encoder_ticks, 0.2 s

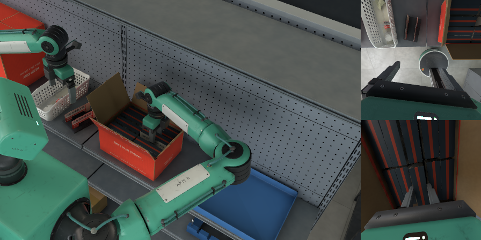R joints 100 27 -99 98 98 -83 -19, 579 -73 125, 0 1 -100, 100 -1 0, 33. L joints 104 54 -77 122 110 -106 60, 445 234 275, 0 0 -100, -20 -98 0, 110. Torso joints 653. Base. Camera -235 -583 1182, 63 32 -71, 53 -84 9
3183,2357,918,3169,3159,1098,1833,33,3234,2665,1171,3439,3301,844,2733,110,653,0,0,2048

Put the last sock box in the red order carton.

3187,2356,904,3171,3159,1111,1834,30,3234,2665,1171,3439,3302,844,2733,110,653,0,0,2048
